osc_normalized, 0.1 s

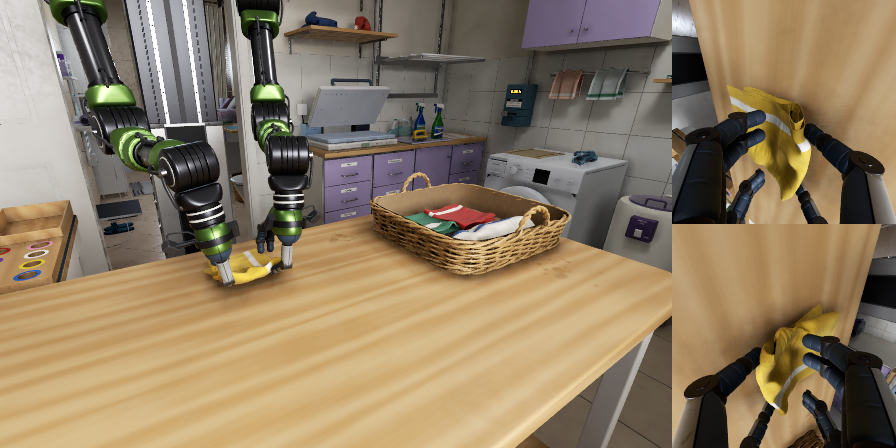R 529 -60 918, -49 19 -85, -87 0 49, 41, tips 0 -30 145, 12 28 147, -12 28 147. L 530 43 919, -48 -14 -86, 87 0 -49, 40, tips 0 29 145, 12 -28 146, -12 -28 146. Base. Camera 1187 -195 1263, -79 49 -36, 53 85 0

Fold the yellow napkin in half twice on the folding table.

[-0.001, -0.003, 0.005, 0.000, 0.000, 0.000, 0.36, 0.000, 0.000, 0.000, 0.000, 0.000, 0.000, 0.000, 0.000, 0.000, 0.006, 0.001, 0.004, 0.000, 0.000, 0.000, 0.36, 0.000, 0.000, 0.000, 0.000, 0.000, 0.000, 0.000, 0.000, 0.000, 0.000, 0.000, 0.000]
